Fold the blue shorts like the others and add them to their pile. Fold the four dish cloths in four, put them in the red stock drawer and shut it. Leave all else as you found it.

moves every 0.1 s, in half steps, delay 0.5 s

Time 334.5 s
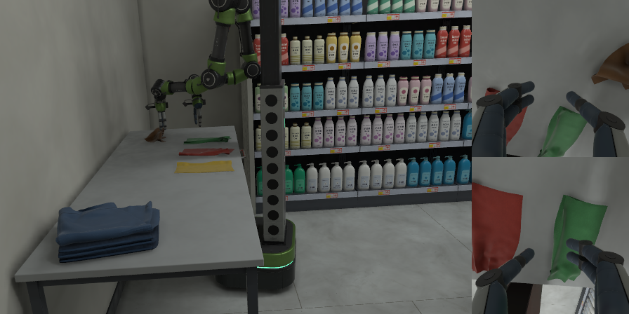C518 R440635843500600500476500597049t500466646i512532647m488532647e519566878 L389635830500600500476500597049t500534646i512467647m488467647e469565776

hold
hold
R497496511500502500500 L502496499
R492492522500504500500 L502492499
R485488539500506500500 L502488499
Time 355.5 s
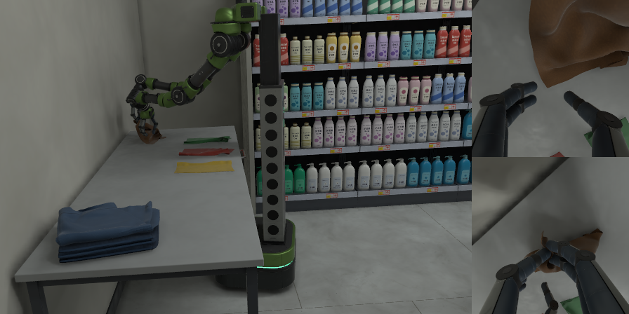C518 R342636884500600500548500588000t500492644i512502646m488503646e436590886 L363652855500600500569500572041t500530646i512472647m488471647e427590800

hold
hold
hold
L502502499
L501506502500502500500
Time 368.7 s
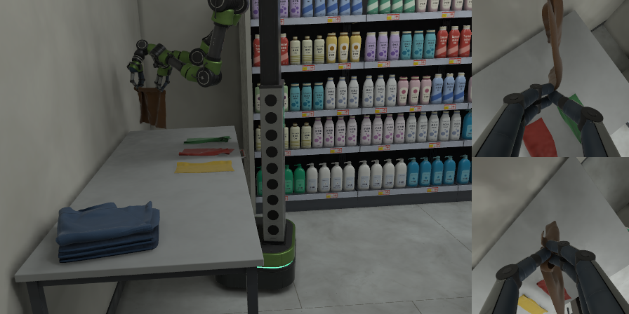C518 R348584880500600500559500580000t500492644i512502646m488503646e444544883 L388585851470593523560500580000t500506644i512497646m488497647e464563781

R489498415501498502500 L497500415508498512500
R489500409 L497500408508498512500
R488500407501498502500 L498500406508498512500
R488500407501498504500 L497500404509498514500
R486500408 L496500406509498514500
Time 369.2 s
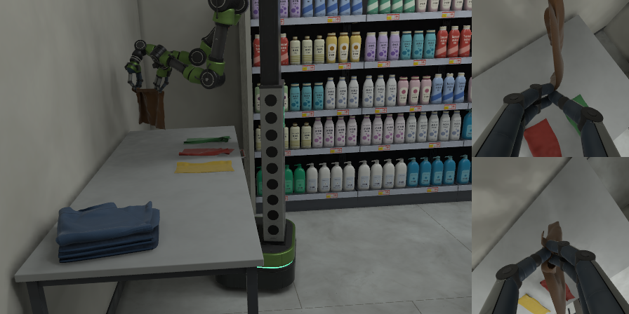C518 R347585869499600501559500581000t500492644i512502646m488503646e443544879 L387585840464590526559500581000t500506644i512497646m488497647e470565775

R489498415501498504500 L498500412508496512500
R489498423 L499500422508498510500
R491500435501498502500 L499500435505498509500
R491500448 L499498446505498509500
R494498462 L501498458t500475484
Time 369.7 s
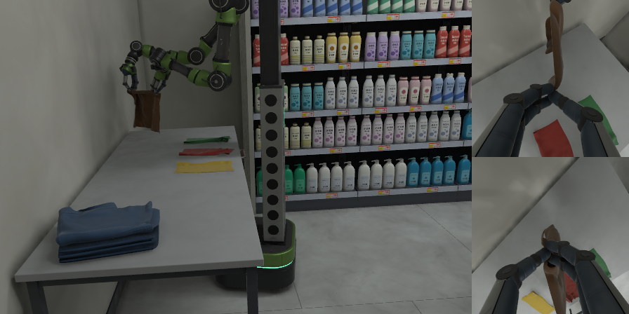C518 R344585850498600501558500582000t500492644i512502646m488503646e441542871 L386585821456584531558500582000t500506644i512497646m488497647e480567769

R495498472 L502498468502498506500
R497498486501500502500
L506498492501500502500
R501498502 L506498498
hold
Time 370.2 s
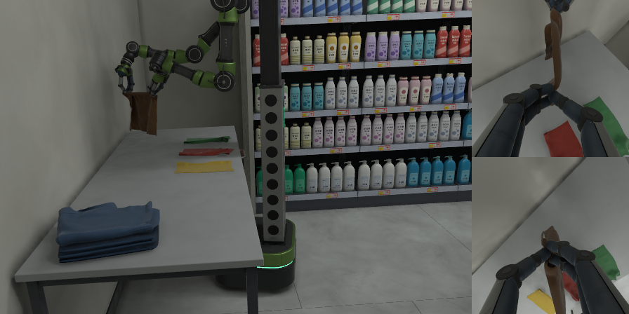C518 R342585837497600502557500582000t500492644i512502646m488503646e438539864 L385585807450580535557499582000t500505644i512497646m488497647e485567767

hold
hold
hold
B499503502
B498509507
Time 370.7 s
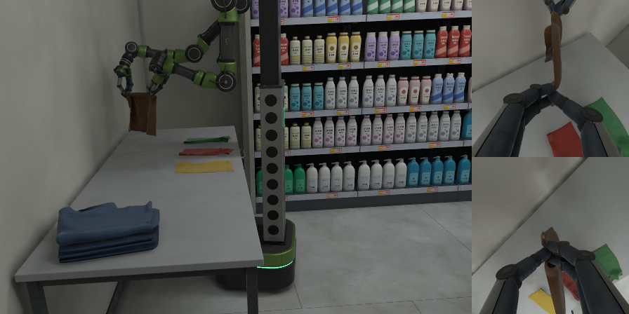C518 R341585834497600502556500583000t500492644i512502647m488503646e438538863 L385585805449579535556500583000t500505644i512497646m488497647e486567767

B496516512
B494523516
B493529520
B491535524
B490540528
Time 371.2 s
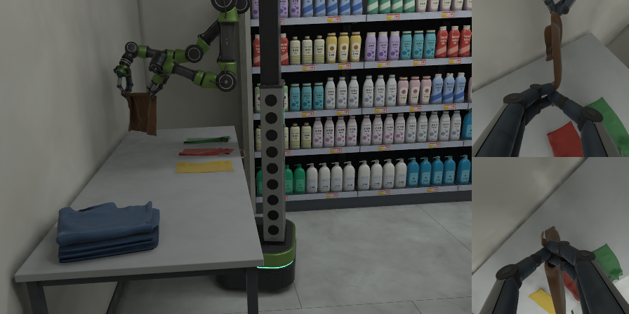C518 R341585832497600502556500583000t500492644i512502647m488503646e438538861 L385585803449579534556500583000t500505644i512497646m488497647e487567765

B488544532
B487548536
B485553539
B484557541
B483559543
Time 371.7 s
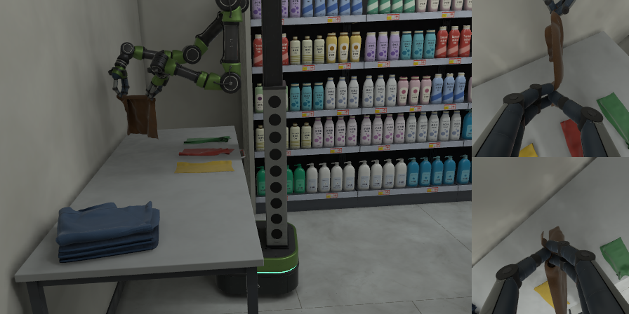C518 R343585800497600502549500587000t500492644i512502646m488503646e437538837 L389585774446579530549500587000t500505644i512497646m488497647e493567745

B483561544
B483563546
B482565546
B482565547
B482564546
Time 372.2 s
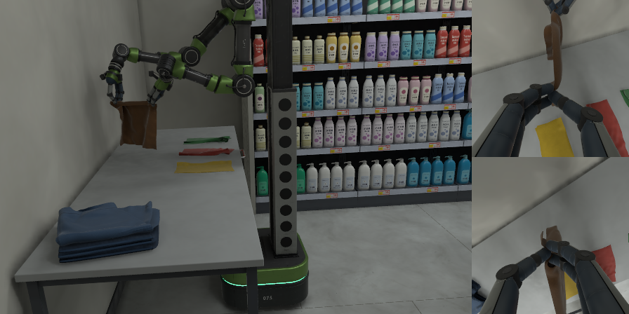C518 R352585745497600501535500594000t500492644i512502646m488503646e439538795 L401585726442579522535500594000t500505644i512496646m488497647e509567713

B482563546
L504498505 B483561545
B484559543
B484556540
B485553538
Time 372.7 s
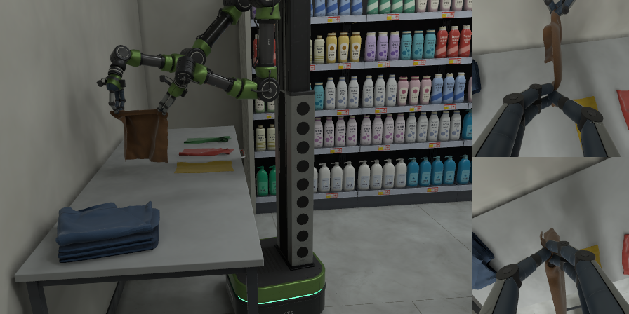C518 R373585681496600501518500598000t500492644i512502646m488503646e450538746 L425585671439579511518500598000t500505644i512496646m488497647e533567677

B487548535
B489544532
B490539528
B491533524
B493527520
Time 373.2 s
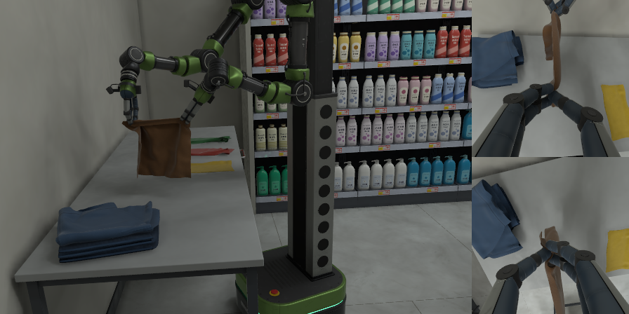C518 R402585627496600500503500600000t500493644i512501646m488503646e468538705 L455585626438579502502500600000t500505644i512496646m488497647e561567650

B495522516
B496515511
B498508506
hold
hold
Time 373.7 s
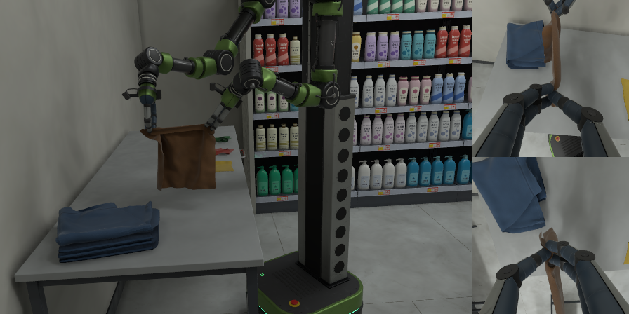C518 R425585596496600500492500600000t500493644i512501646m488503646e482538680 L478585600438578495492500600000t500505644i512497646m488497646e580567634

hold
hold
hold
hold
R504498501 L504498501
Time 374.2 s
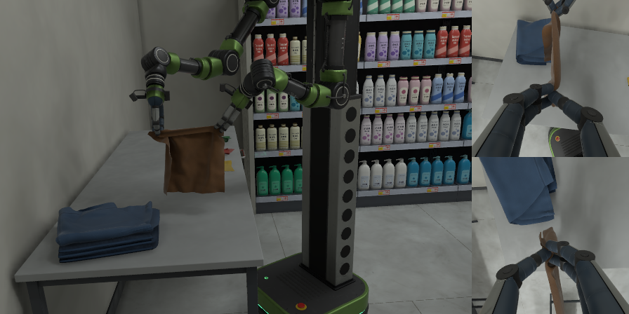C518 R430585590496600500490500600000t500493644i512501646m488503646e485538674 L482585595438579494490500599000t500505644i512497646m488497646e584567631

hold
hold
L499498504
hold
hold
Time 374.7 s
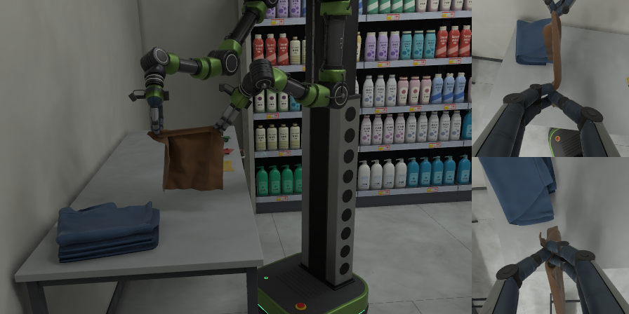C518 R430585590496600500490500600000t500493644i512501646m488503646e485538674 L483585595438579494490500599000t500505644i512497646m488497646e584567631

hold
hold
hold
R499504511 L501506508
R501512516 L502512512499502498500
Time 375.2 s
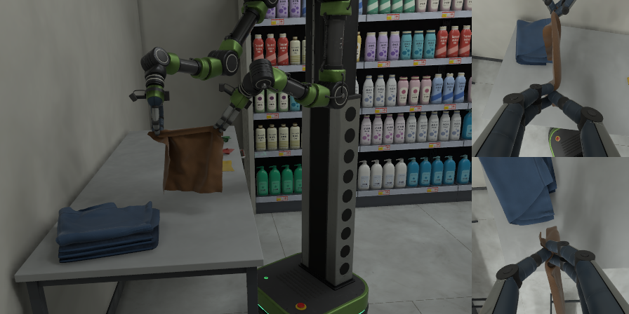C518 R430585590496600500490500600000t500493644i512501646m488503646e486538674 L482585595438579494490500600000t500505644i512497646m488497646e584567631

R506522525500502500500 L504524520501502496500
R509530533500504500500 L507532527501504496500
R512540542 L508540535500504494500
R515546552500504500500 L508546544499504492500
R518552566500504500500 L511550558500504487500
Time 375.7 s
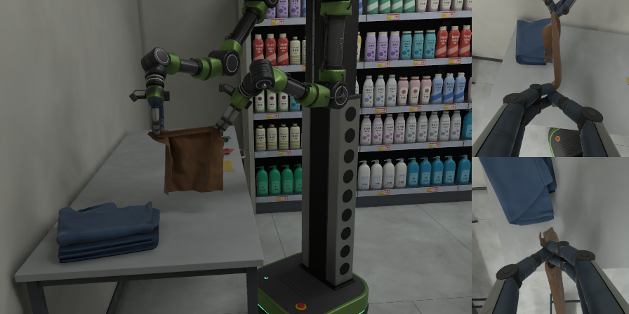C518 R430586590496600500490500600000t500493644i512501646m488503646e486539675 L482586595439579494490500600000t500505644i512497646m488497646e585567631

R519554576 L513554571501502485500
R518554587499502498500 L517554583501502483500
R518554591 L517552589500500481500
R513554590499500496500 L515552590500500481500
R512558587497500497500 L511554589499500479500
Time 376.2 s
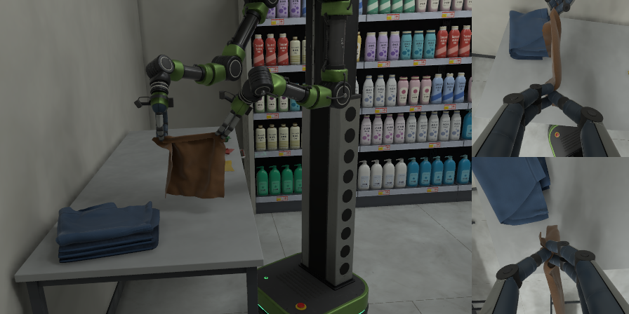C518 R433594599496600500493500600000t500493644i512501646m488503646e490546682 L484594602443582496493500600000t500505644i512497646m488497646e588567634

R509562583495500497500 L507560584496498480500
R506566582491500499500 L504564581493498479500
R503568579491500497500 L503568579491498480500
R503570577489500497500 L501570578491498480500
R500574576489500497500 L500572576491498480500
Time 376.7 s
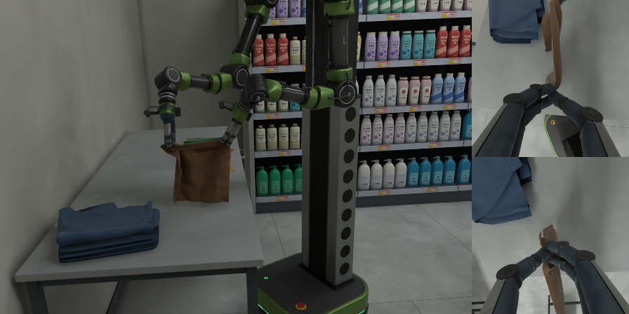C518 R436606616498600499494501600000t500493644i512501646m488503646e497556695 L486606620454589496493501600000t500505644i512497646m488497646e593567635

R500576576489500497500 L500574576489498480500
R500576576489500499500 L499574574489498480500
R499576574489500499500 L499576574489498480500
R499576574487500498500 L497574573489496480500
R499576574485500499500 L497574573487496481500
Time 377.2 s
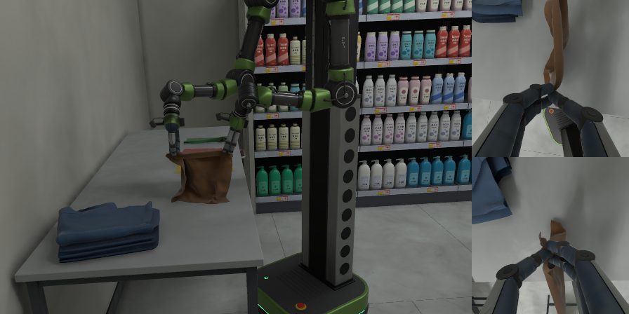C518 R436620632500600492494508599000t500493644i512501646m488503646e503562707 L487620636468594490492508599000t500505644i512497646m488497646e592567633

R499576574483500499500 L497574573485496482500
R499576572481500500500 L497576573484498482500
R499576572481500500500 L497576573484498482500
R498574570483500499500 L497574573484498484500
R499570566483500499500 L497570566487498485500
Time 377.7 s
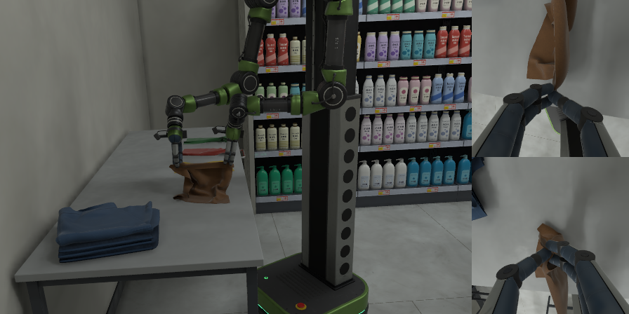C518 R435636647501599483494517598000t500493644i512501646m488503646e507564715 L486636650482597481492517598000t500505644i512497646m488497646e583567633

R498564558485500501500 L498562558487498485500
R499554549487500500500 L499554549489498487500
R499544540490500501500 L499544540491498491500
R500534532494500500500 L500534532494498494500
R499524523496500499500 L501526523494498496500
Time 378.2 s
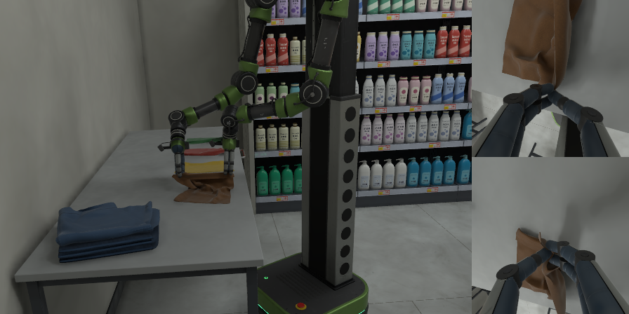C518 R435652661502595470494530595000t500493644i512502646m488503646e505564719 L485652665494595470493530595000t500505644i512497646m488497646e567565639

R502514512
R502506506498500501500 L502506506499500498500
hold
hold
hold
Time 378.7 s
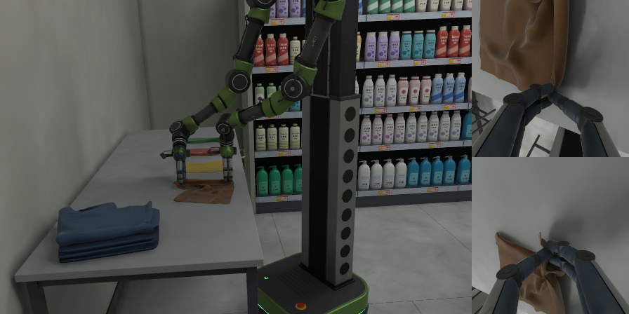C518 R434661670502593463494537593000t500493644i512502647m488503646e498562720 L484661673502593463494537593000t500505644i512497646m488497646e554560647

hold
hold
hold
R499498498
hold
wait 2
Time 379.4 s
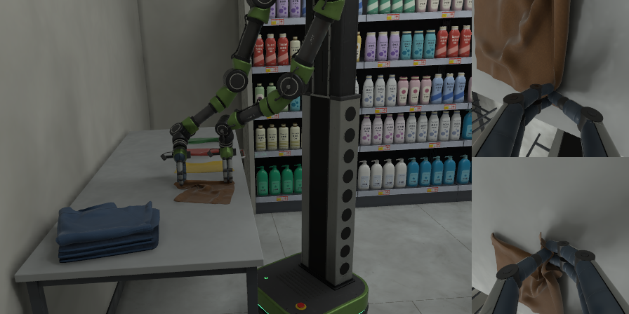C518 R434662670502593463494537593000t500493644i512502647m488503646e497562720 L484662674502593463494537593000t500505644i512497646m488497646e552560648

Ri500478487m500480489 Lm500521488
Rt500519489i500485491m500486492 Lt500482490i500515492m500515492
R501498502498500501500t500504497i500500497m500500498 L504498501498500501500t500498498i500500498m500500498
R501496504t500497501i500507500m500506501 L503498503t500505501i500495500m500494500
R502496506t500489502i500515500m500513501 L504498505t500513502i500487500m500486500
R502496506t500491502i500510500m500509501 L502496506t500509502i500492500m500491500
R503496508497500499500t500488501i500513500m500513500 L501494508498500501500t500513501i500487500m500487500
R503494508t500496500i500504500m500504500 L501494508t500504500i500495500m500496500
R503494508t500493500i500507500m500507500 L501494508t500507500i500492500m500493500
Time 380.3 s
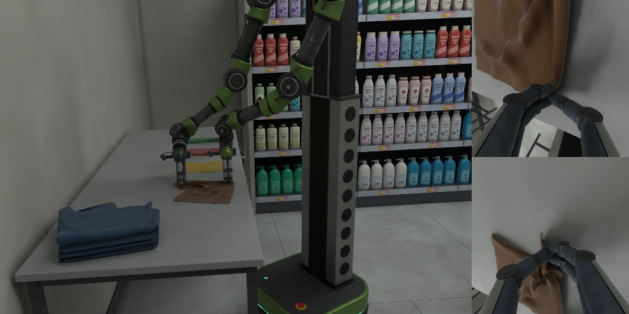C518 R434662670502593462494538592000t500493644i512504646m488505645e496561720 L484662674502593462494538592000t500505643i512495646m488496646e552560648

R503494508t500496500 L503496508
R503494508498500501500t500494500i500507500m500507500 L503494508497500499500t500507500i500493500m500493500
R503494508i500504500m500504500 L503494508t500504500i500496500m500496500
R503494508t500494500i500506500m500506500 L502494506t500506500i500494500m500494500
R503494508t500496500m500504500 L502496506
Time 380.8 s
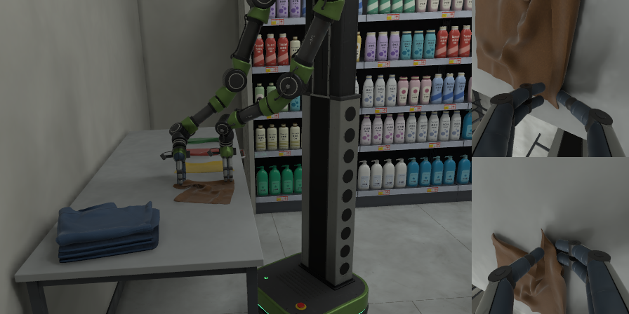C518 R433662672503592461494539592020t500481645i512518646m488518646e496561721 L484661675502592461494539592020t500519645i512482646m488482646e552559649

R503494508t500494500i500506500m500506500 L503494508t500506500i500494500m500494500
R503494508498500501500 L501494508498500501500
R502496512 L502494512
R501496516 L501496516
R501494523 L501496523
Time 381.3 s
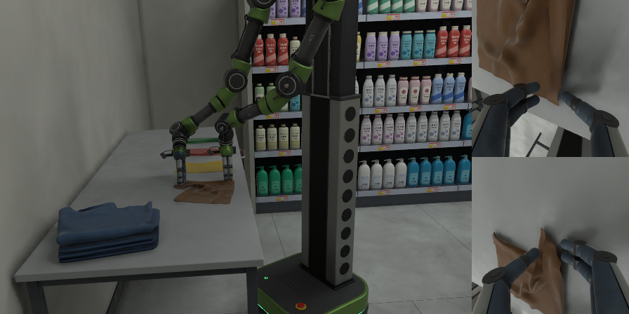C518 R433661673503592460494540591035t500473646i512525646m488525647e497562722 L484661677503592460494540591035t500527645i512474646m488475646e551559650

R501492527 L501494529
R500488532 L500490532
R500486532 L500486532
R501488523 L501488523
hold
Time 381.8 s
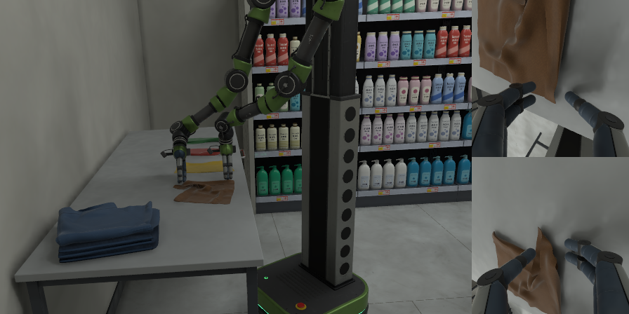C518 R433660676502591459494541591044t500469646i512530646m488530647e498562723 L484660679503591459494541591045t500532645i512470646m488470646e550558652

hold
R503498501
hold
hold
R503492501504500501500i500501500m500501500 L503494501504500501500m500499500
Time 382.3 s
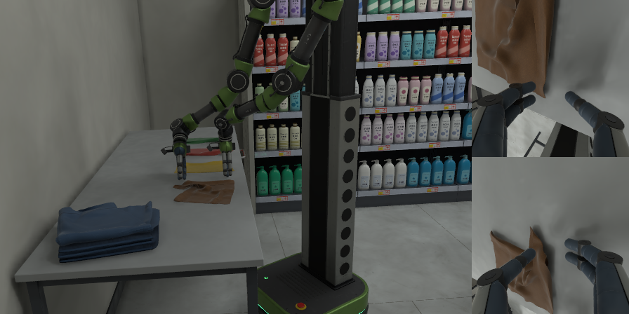C518 R433658682502591459494541591044t500468646i512530646m488530647e500563725 L484658685503591459494541591045t500532645i512469646m488470646e548557654

R503484503506500500500t500499500i500502500 L501486504507500502500t500501500i500499500m500498500
R502474506511500501500 L502476506511500501500
R502466506515500501500t500498500i500502500m500502500 L503466508515500501500t500502500i500498500m500498500
R502458506522500501500t500498500 L502458506522500501500t500502500
R501450504524500503500 L503450503524500503500
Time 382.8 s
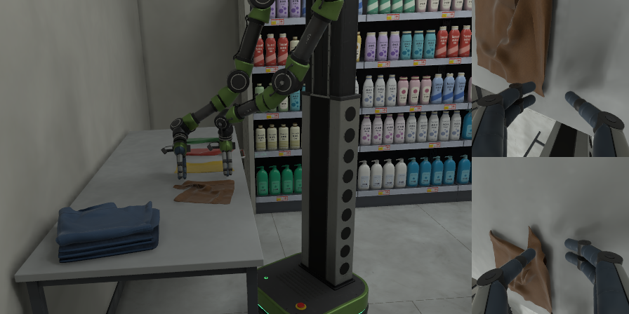C518 R433658682503591459494541591044t500468646i512530646m488530647e500563725 L484658685503591459494541591045t500532645i512469646m488470646e548557654

R502444499526500502500 L502444499526500502500
R503442495524500503500 L503442495524500503500
R499440490524500503500 L505442490523500501500
R499442484522500501500 L505442484522500501500
R497440478522500501500 L506442479522500501500
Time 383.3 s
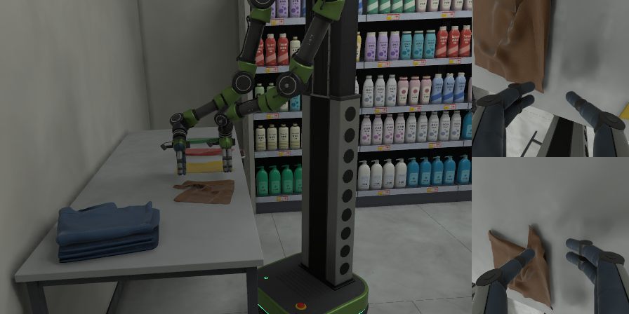C518 R433653684502595469494531595048t500467646i512532646m488532647e508565725 L484652687502595469494531595048t500533645i512468646m488468646e555560649

R497442473522500501500 L506444475522500501500
R497446472520500502500 L505448471520500502500
R497454472517500501500 L508456472517500501500
R498464475513500502500 L506464475513500500500
R497472480511500501500 L506474481510500499500
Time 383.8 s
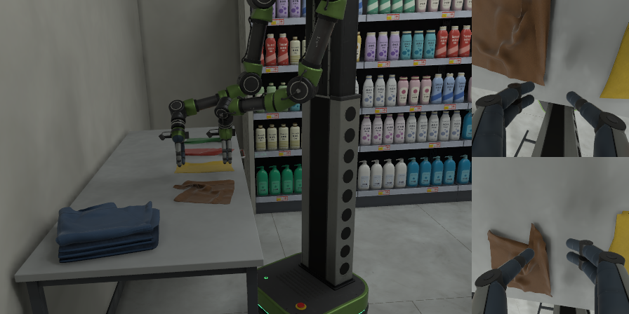C518 R432641682501599485493515599049t500466646i512532646m488532647e513566724 L484641686501599485493515599049t500534645i512468646m488468646e563564642

R500482487 L503482489506500500500
R500490494
hold
hold
hold
